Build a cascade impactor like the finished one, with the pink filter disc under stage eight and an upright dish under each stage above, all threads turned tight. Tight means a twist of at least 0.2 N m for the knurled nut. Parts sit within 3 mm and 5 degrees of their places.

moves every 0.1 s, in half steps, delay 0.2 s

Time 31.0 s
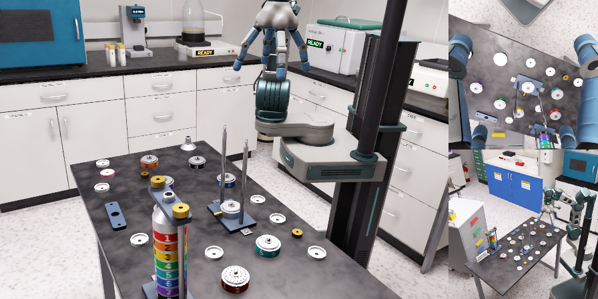C524 R535550494500600500510500401161t500407658i593500658m500593658r407500658e546521555

hold
Ri503500499r497500499
Ri511500495r489500495
Ri518500490r482500490
Ri523500486r477500486
Ri515500490r485500490
Ri514500490r486500490
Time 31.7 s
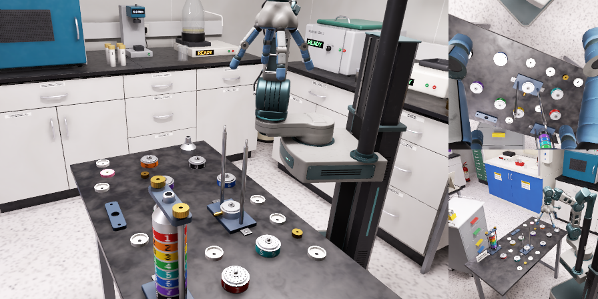C524 R535550494500600500510500401161t500407658i609500649m500593658r391500649e546521555

Ri509500492r491500492
hold
Rt500501500i503500497m500499500r497500497
Rt500512500m500488500
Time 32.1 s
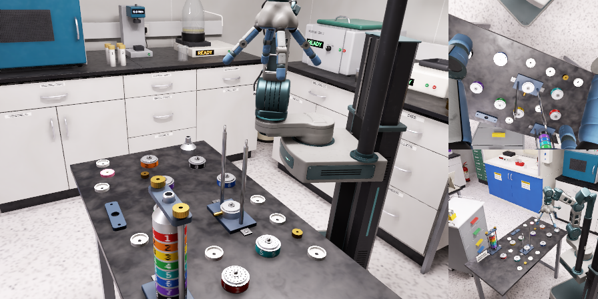C524 R535550494500600500510500401161t500407658i623500639m500593658r377500639e546521555

R500502500
R500504500t500511499m500489499
Rt500511499m500490499
Rt500511500m500489500
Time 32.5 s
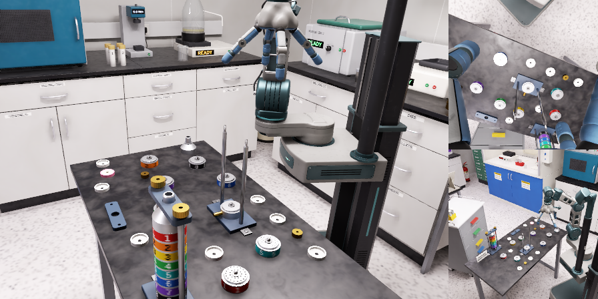C524 R535551494500600500510500401144t500419658i624500638m500582658r376500638e546521555

Rt500512500m500488500
Rt500513500m500488500
Rt500512500m500488500
Rt500512500m500488500
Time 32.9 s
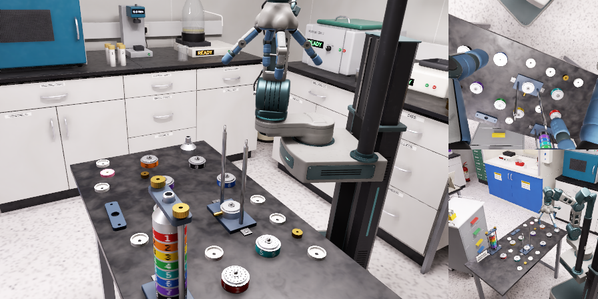C524 R535551494500600500510500401116t500434657i624500638m500568658r376500638e547521556

Rt500512500m500488500
Rt500512500m500488500
Rt500512493m500488500
R500496500t500512484m500488493
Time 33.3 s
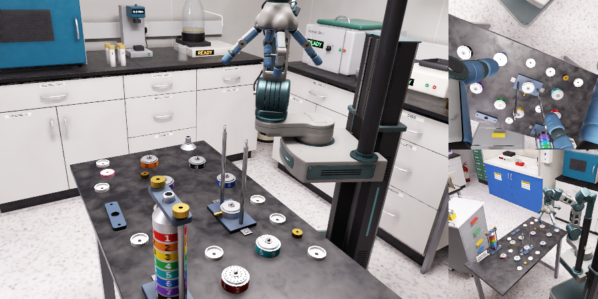C524 R535551494500600500510500401087t500449657i624500638m500555658r376500638e547521556

R500484500t500512475m500488483e500486500
R500470500t500508482m500487474e501468502
R501456502t500504488m500490476e500458500
R500446500t500502494m500496488e499458493
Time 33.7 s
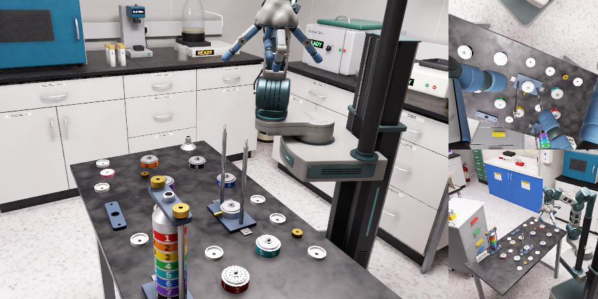C524 R535547494500600500510500401055t500465634i624500638m500539643r376500638e547518555

R500452500t500500499m500501501e499458496
R500458500t500503497i497500503m500497500r503500503e500458500
R498460501t500501499i501500500m500499496r500500501e500458500
R500460500t500502499i499500501m500496497r501500501e500458500
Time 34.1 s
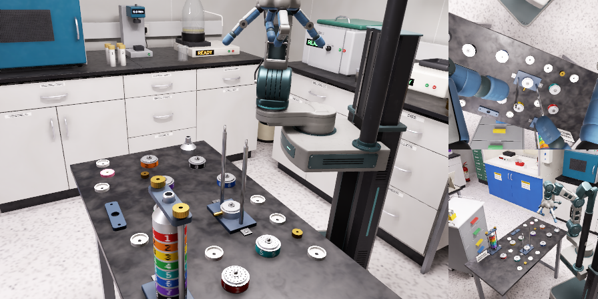C524 R535537494500600500510500401049t500467630i624500638m500535633r376500638e546509555

R500466500t500499500i501500499m500500496r499500499e500458506
R500480500r499500499e501468507
hold
hold
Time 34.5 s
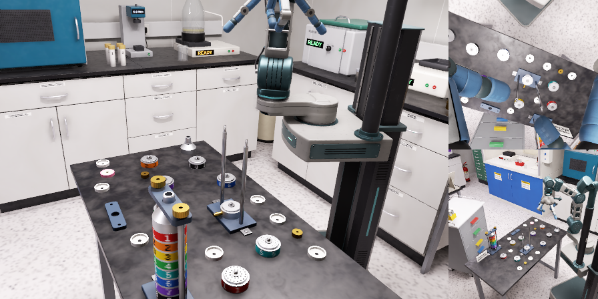C524 R535530494500600500510500401046t500467628i624500639m500532628r377500639e546500555

hold
hold
Rr499500499
Ri490500508r509500508
Ri487500510r513500510
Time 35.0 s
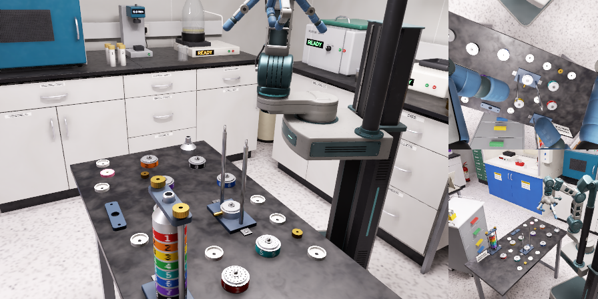C524 R535530494500600500510500401047t500467628i624500638m500533627r376500638e547500555

Ri487500510r513500510
Ri486500509
Ri486500508r508500505
Ri486500508r508500504
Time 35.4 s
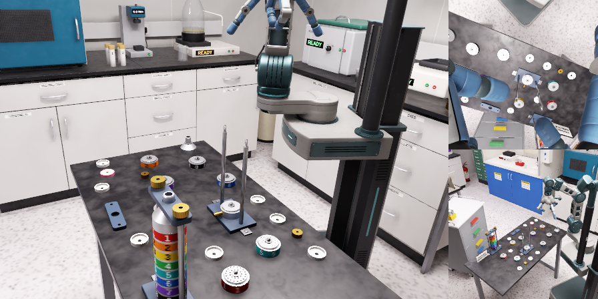C524 R535530494500600500510500401047t500467628i610500649m500533627r389500648e547500555

Ri485500507r507500504
Ri485500506r506500503
Ri485500506r506500503
Ri485500505r505500502
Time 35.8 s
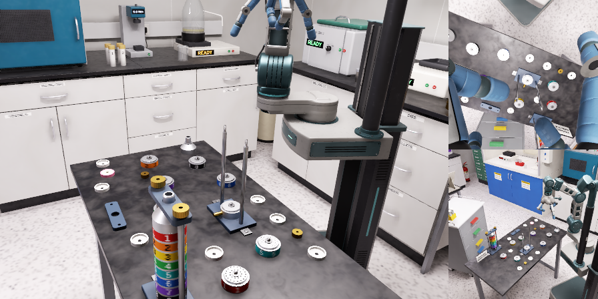C524 R535530494500600500510500401047t500467628i592500658m500533627r397500653e547500555

Ri484500504r505500502
Ri484500504r504500501
R498502501i484500503r504500501
R487512503500498500500i484500502r504500501
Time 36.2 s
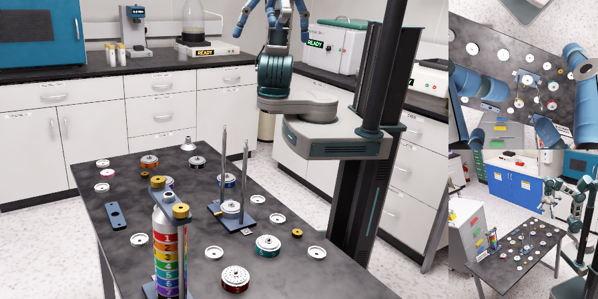C524 R535530494500600500510500401047t500467628i574500663m500533627r403500655e547500555

R471524506i484500501r505500501
R450540508500496500500i484500501r505500501
R434552511500492500500i484500500r505500501
R422560513500492500500i484500499r505500501
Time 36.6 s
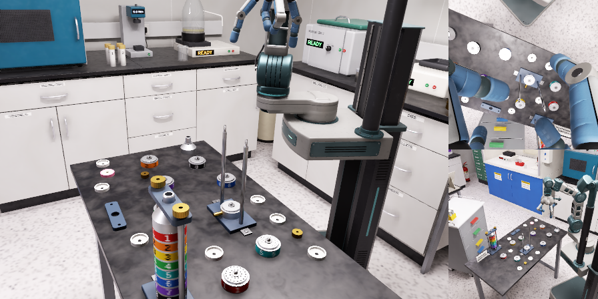C524 R529535495500600500512500401047t500467628i556500666m500533627r408500656e546500558

R418566514498492501500i484500498r505500501
R415568514498492501500i484500498r505500501
R416566516498492501500i485500497r505500501
R415566514500490503500i485500496r505500500
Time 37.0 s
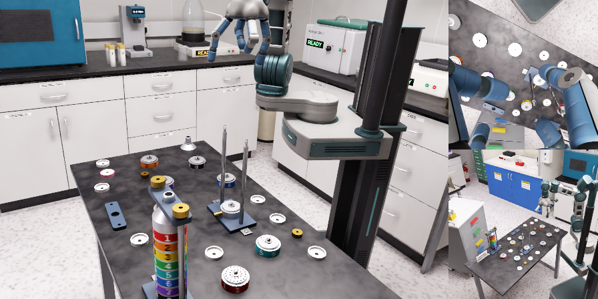C524 R512549498501600500519500402047t500467628i537500664m500533627r414500658e544501560

R415568514500490503500i485500496r504500500
R415570514500492503500i485500495r504500500
R416568516497492505500i486500494r505500500
R418568514496492511500i486500494r505500500
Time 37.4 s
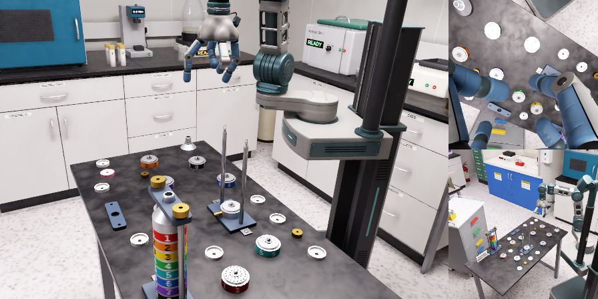C524 R494563501500600500525500403047t500467628i519500660m500533627r419500658e538502557

R416568516496492514500i486500493r505500500
R418568514496492514500i487500492r505500500
R418568514496492511500i490500494
R416568516498490510500i493500495
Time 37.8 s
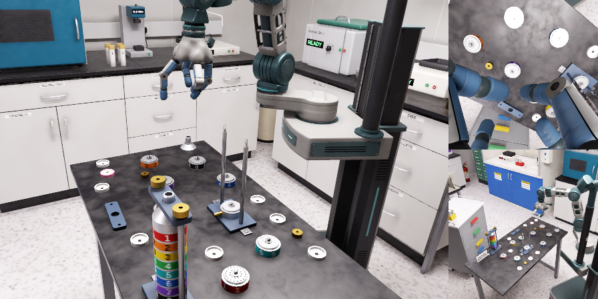C524 R476578504493600498531500405047t500467628i503500652m500533627r425500658e532504555

R415568514496490508500i496500497
R415566511497492505500
R417566513497492505500
R417568513498492507500
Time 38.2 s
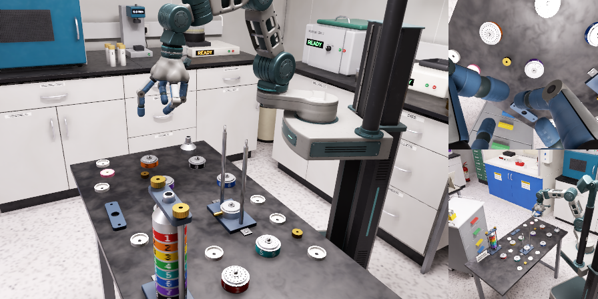C524 R458592507490599496538500407047t500467628i496500648m500533627r427500658e521510552

R417568513498492507500
R415568511497490505500
R417568513497490505500
R419566513497492505500
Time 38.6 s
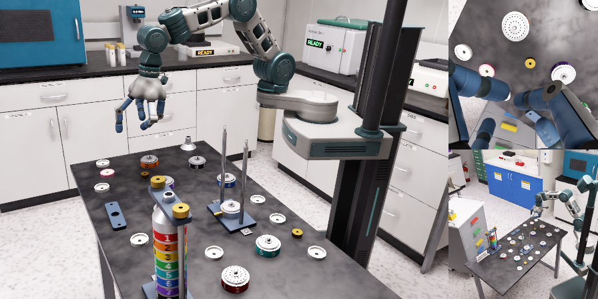C524 R440607510487599494544500410047t500467628i496500647m500533627r427500658e508519548

R425560511497494505500
R441546508498494504500
R458532506498496504500
R477516501498498504500
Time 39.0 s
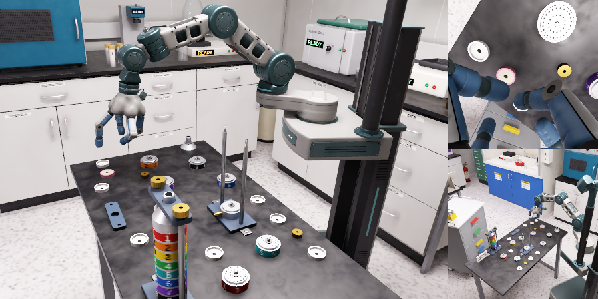C524 R425619513486599492548500412047t500467628i496500647m500533627r427500658e496531547

hold
hold
hold
R500524500
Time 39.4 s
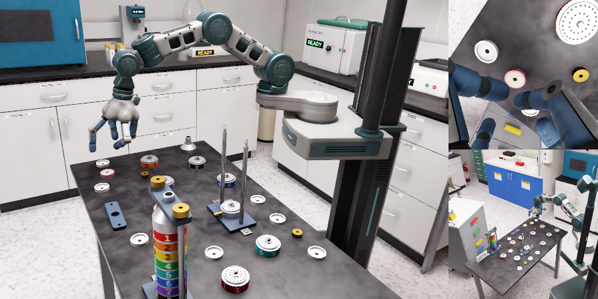C524 R422622513484598491549500413047t500467628i496500647m500533627r427500658e494533547

R498550501
R498564501
R498564501
R500558500
